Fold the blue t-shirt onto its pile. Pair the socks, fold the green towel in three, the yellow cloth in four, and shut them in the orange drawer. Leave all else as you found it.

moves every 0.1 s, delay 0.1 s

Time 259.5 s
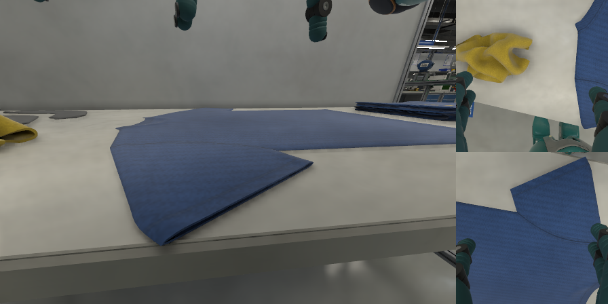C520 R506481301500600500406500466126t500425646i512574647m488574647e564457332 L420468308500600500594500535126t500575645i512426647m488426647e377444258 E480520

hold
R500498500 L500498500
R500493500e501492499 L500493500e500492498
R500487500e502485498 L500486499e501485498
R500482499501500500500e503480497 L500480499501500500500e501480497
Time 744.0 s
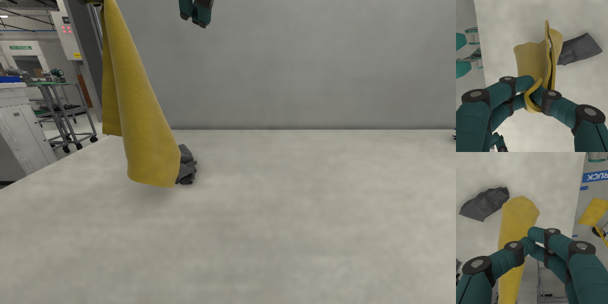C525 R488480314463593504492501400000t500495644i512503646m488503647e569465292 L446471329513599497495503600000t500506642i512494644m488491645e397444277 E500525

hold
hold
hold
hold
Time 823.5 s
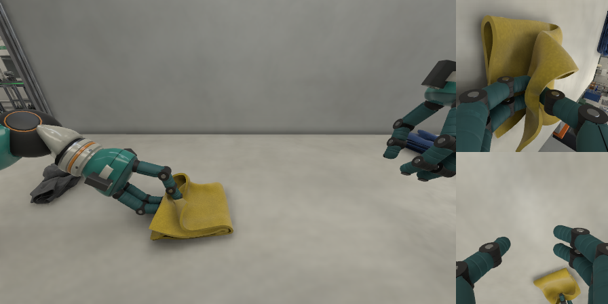C525 R569529311474596505470496405048t500466646i512532647m488532647e625492250 L469553316580560508560420506000t500510644i512493643m488493644e386523245 E500525

L503498500t500496498i500499501m500499500
L502498500t500506501i500492502m500492502
L502498500t500508501i500490502m500490502
L501498500t500511501i500488502m500488502
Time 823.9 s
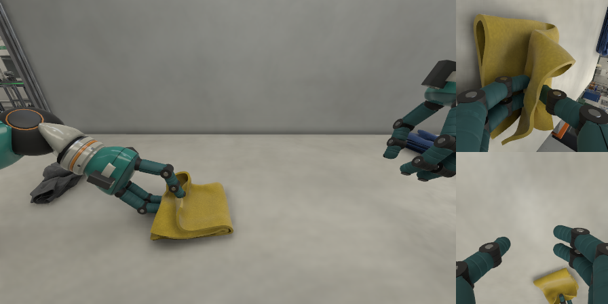C525 R569529311474596505470496405048t500466646i512532647m488532647e625492250 L470552316580560508560420506009t500514644i512488645m488488645e387522246 E500525

L501498500t500506501i500493501m500493501
L500498500t500505500i500494500m500494500
L500498500t500504500i500496500m500496500
Lt500505500i500495500m500495500
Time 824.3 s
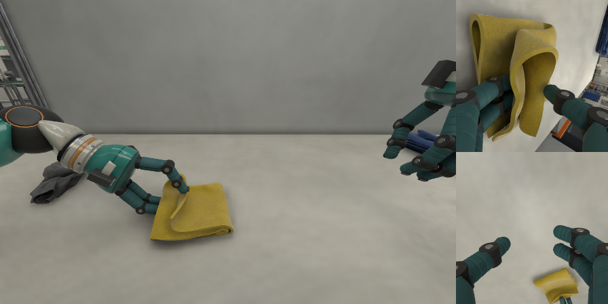C525 R569529311474596505470496405048t500466646i512532647m488532647e625492250 L470551316580560508560420506027t500522645i512478646m488478646e387522246 E500525

L499499500t500504500
L497499500
L495499500t500502500i500498500m500498500
L491499499
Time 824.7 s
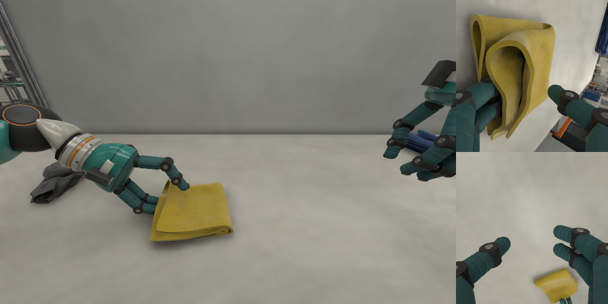C525 R569529311474596505470496405048t500466646i512532647m488532647e625492250 L470551316580560508560420506036t500527645i512474646m488474647e386522246 E500525

L486499499
L484499499t500501500i500499500m500499500
L484499498t500501500i500499500m500499500
L485499498
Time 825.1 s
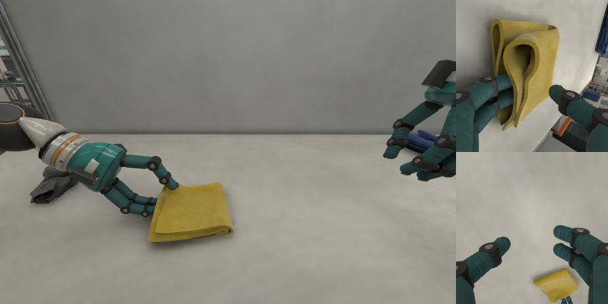C525 R569529311474596505470496405048t500466646i512532647m488532647e625492250 L464550315580560508560420506038t500528645i512473646m488473647e384521244 E500525

L486499499
L488498499500500503500
L489495499499500506500
L491493499499500507500
